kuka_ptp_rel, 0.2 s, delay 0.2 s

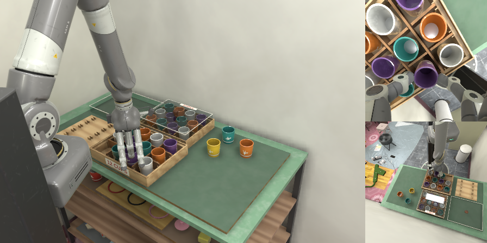R joints 21 29 6 136 -16 19 146, 408 -94 108, -1 0 -100, -91 -42 1, 47, tips 0 -37 176, 30 126 156, 0 34 178, -30 125 157. Torso joints 847. Base. Camera -530 -535 835, 83 21 -52, 22 -98 -5

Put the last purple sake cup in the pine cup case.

PTP_REL {A1 -0.27, A2 0.81, A3 -0.34, A4 -0.10, A5 0.15, A6 -0.85, A7 0.26}
GRIP(32.4)
